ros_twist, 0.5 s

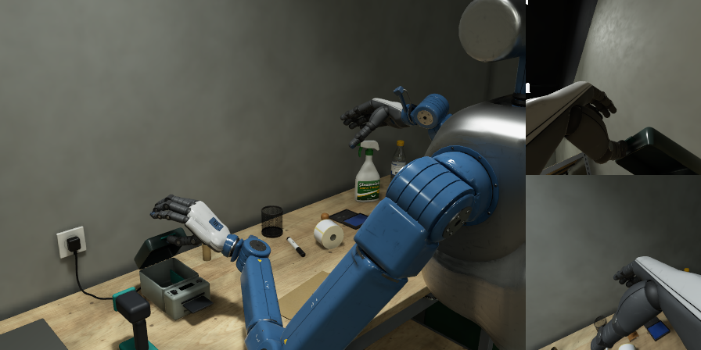R 730 -295 451, 62 52 -59, 75 -62 24, 136, tips 21 -15 175, 30 148 177, 6 149 178, -18 150 173, -40 147 146. L 880 310 253, 82 49 -29, -25 -14 -96, 72, tips 21 -23 176, 30 -116 178, 6 -117 178, -18 -118 173, -39 -121 155. Camera -402 1019 945, 72 -60 -35, -64 -76 -1

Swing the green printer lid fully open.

right_twist: {linear: {x: -0.001, y: 0.000, z: 0.001}, angular: {x: 0.00, y: 0.00, z: 0.00}}
right_gripper: {position: 0.136}
right_thumb: {thumb_x: 0.000, thumb_y: 0.000, thumb_z: 0.000}
right_index: {index_x: 0.000, index_y: 0.000, index_z: 0.000}
right_middle: {middle_x: 0.000, middle_y: 0.000, middle_z: 0.000}
right_ring: {ring_x: 0.000, ring_y: 0.000, ring_z: 0.000}
right_little: {little_x: 0.000, little_y: 0.000, little_z: 0.000}
left_twist: {linear: {x: 0.137, y: 0.005, z: 0.066}, angular: {x: -0.09, y: 0.15, z: 0.00}}
left_gripper: {position: 0.081}
left_thumb: {thumb_x: -0.001, thumb_y: 0.010, thumb_z: 0.001}
left_index: {index_x: 0.000, index_y: 0.000, index_z: 0.000}
left_middle: {middle_x: 0.000, middle_y: 0.000, middle_z: 0.000}
left_ring: {ring_x: 0.000, ring_y: 0.000, ring_z: 0.000}
left_little: {little_x: 0.000, little_y: 0.000, little_z: 0.000}
